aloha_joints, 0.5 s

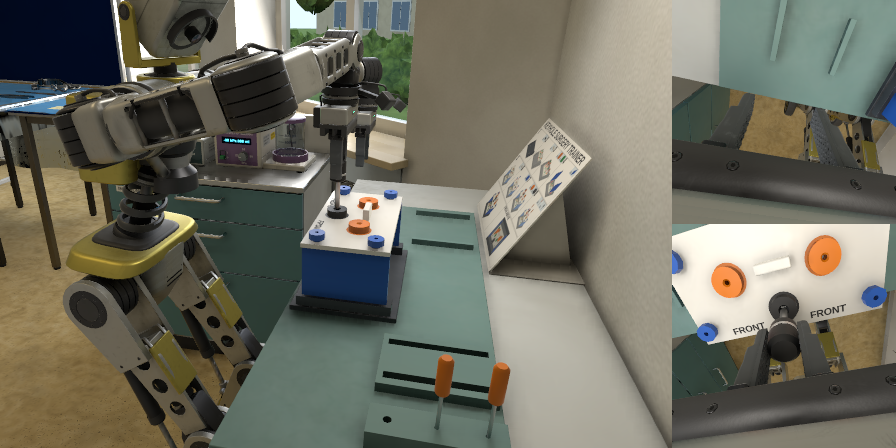R joints 106 15 -85 99 -73 96 -96, 369 7 237, 0 0 -100, 4 -100 0, 28. L joints 109 79 -100 120 98 -96 43, 354 338 173, 0 0 -100, 4 -100 0, 60. Torso joints 373. Base. Camera 567 -849 496, -21 90 -39, 97 24 2
[1.905, 1.373, -1.743, 2.088, 1.702, -1.676, 0.755, 0.54, 1.852, 0.254, -1.488, 1.728, -1.272, 1.672, -1.676, 0.26, 0.373, 0.000, 0.000, 0.000]

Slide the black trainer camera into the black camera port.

[1.905, 1.373, -1.743, 2.088, 1.702, -1.676, 0.755, 0.54, 1.770, 0.263, -1.551, 1.781, -1.364, 1.597, -1.654, 0.17, 0.373, 0.000, 0.000, 0.000]
